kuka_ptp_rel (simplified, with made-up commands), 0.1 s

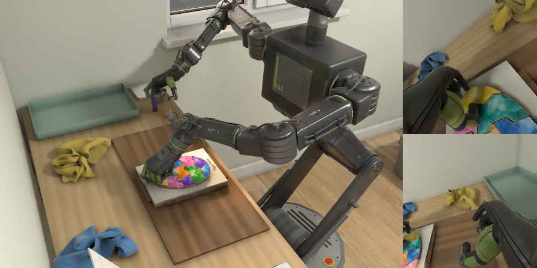R joints 80 108 -100 135 32 -20 117, 397 -339 140, 44 65 -61, 83 -56 0, 31, tips 16 15 107, 16 78 107, 6 44 74, -10 40 66, -21 39 59. L joints 85 6 -101 79 48 -66 83, 558 -72 34, 2 -4 -100, -100 9 -2, 16, tips 17 -24 107, 17 -68 108, 6 -44 67, -10 -42 60, -22 -40 55. Torso joints 348. Base. Camera 1010 867 953, -45 -68 -58, -84 55 0

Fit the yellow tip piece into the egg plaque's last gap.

L: GRIP(12.8)
L: SET_index({index_x -0.3, index_y -1.4, index_z 0.8})
